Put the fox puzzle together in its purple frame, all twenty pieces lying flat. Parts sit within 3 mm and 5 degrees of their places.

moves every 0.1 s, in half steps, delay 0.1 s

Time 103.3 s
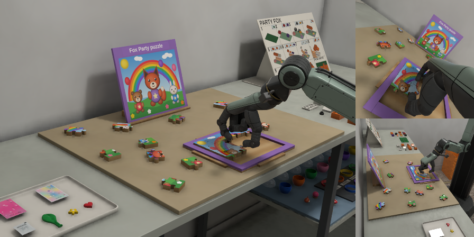C520 R549635572494600496430499571026t522525630i522586631m508553580r487549570e657601530

R425482444503518495500m500500507r500500507
R419492441503520495500t500500499
R423504444503520495500m500501503r500500502
R432512449503516495500r500500501
R453520464502510498500
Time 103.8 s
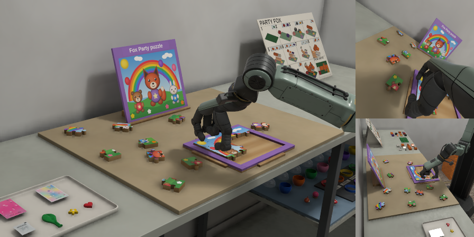C520 R528632557498600500444499583030t522522629i522590631m508553589r487548579e636595528

R474524480500506500500
R491516494
R498504498
R500502500500500500500
hold
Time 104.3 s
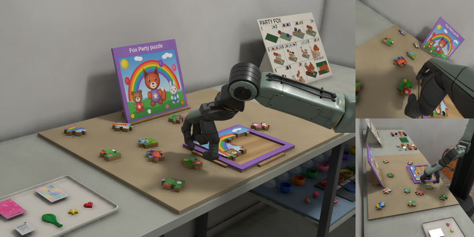C520 R523636553499600500448499585030t522522629i522590631m508553590r487549579e629592526

hold
R495510497
R491520494
R491522495
R495518497
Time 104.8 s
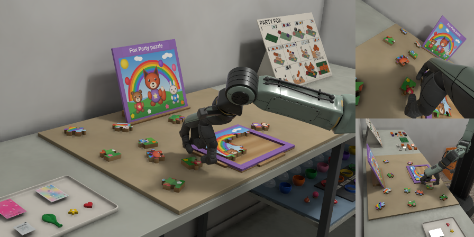C520 R522639552500600500448499585030t522522629i522590631m508553590r487549579e628591526

R500510498
hold
R500500502
hold
hold
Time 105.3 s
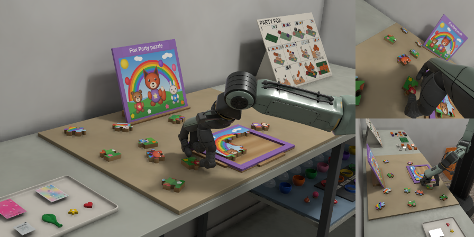C520 R522641552499600501448499585030t522522629i522590631m508553590r487549579e627591526

hold
Rt500504499i500497499
Rt501505499i501495499
Rt500504500
Rt500504500i501495500
Rt500503500i500495500
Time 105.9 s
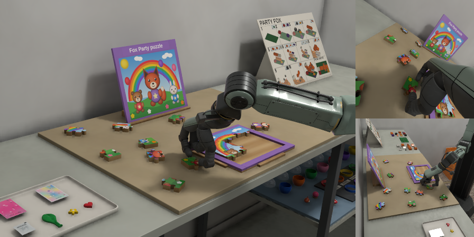C520 R521641552499600500448499585023t522527629i523586630m508553590r487549579e627591526

Rt500503500i500495500
Rt500498500i500499500
Rt501503499i501496498m500500498r500500499
Rt501507498i501492497m500499496r500500496
Rt501511497i502490496
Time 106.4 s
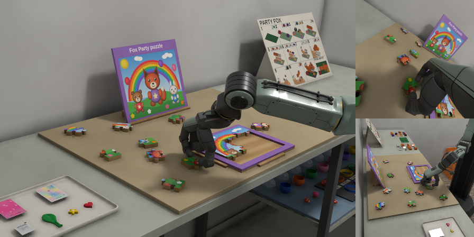C520 R521641552499600500448499585021t522528629i523582630m508553588r487549579e627591526

R500494500m500500496r500500496
R500482500t501512496i502488496m500500496r500500497
R504468501500492500500m500500496r500500497
R513462502500476500500m500500496r500501497
R521468506498460500500
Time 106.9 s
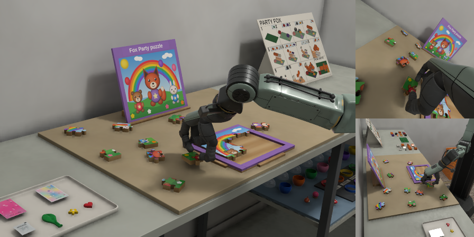C520 R522637552499600500445499584020t522528629i523582631m508552582r487549573e628592526

R526478508498448502500i502488495m500500496r500501497
R528488509498442502500
R530492509498440500500m500501497r500501497
R530494509498440500500
R528494509498442500500
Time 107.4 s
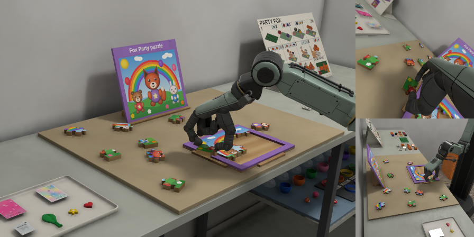C520 R530631554499600499410499543020t523528629i523582631m508553576r487550568e640597530

R528496509498442500500
R528500509498442500500
R530502509496442501500
R530504509496440499500
R528504509498440498500
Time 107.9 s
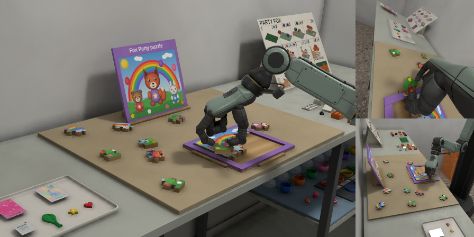C520 R538631556499600498401498488021t523528629i523582631m508553576r487551568e645598535

R528504509498442498500
R528506509498442498500
R526506508498444498500
R521510506497454496500
R515520505497468496500
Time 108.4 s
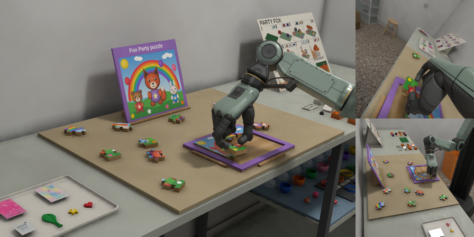C520 R545632558500600497422498438021t523528629i523582631m508553576r487551568e640595543

R509520503500482498500
R504510501500494498500
hold
hold
hold
R500502500
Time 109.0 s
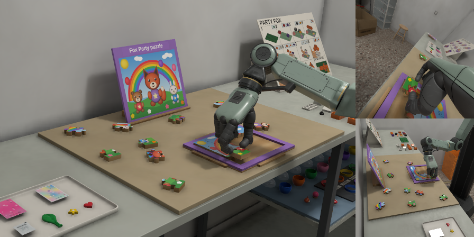C520 R547635559502600496430499429021t523528629i523582631m508553576r487551568e638594545

R502506500500502502500
R502508500
R500506500
R500506500
R500506500
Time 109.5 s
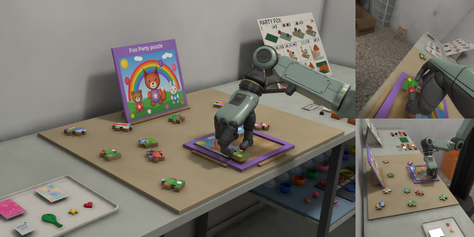C520 R547637559501600496429498430021t523528629i523582631m508553576r487551568e638594545

R500504500
R500504500
hold
hold
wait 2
R502502500498498500500
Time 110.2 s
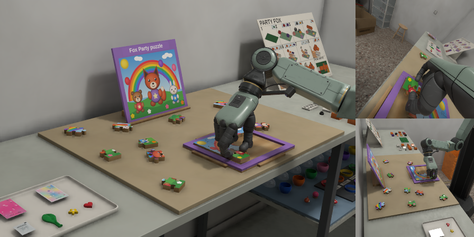C520 R547638559501600496429498430021t523528629i523582631m508553576r487551568e639594545

R502504500
R500504502
R500504500
R500506500
R500506498
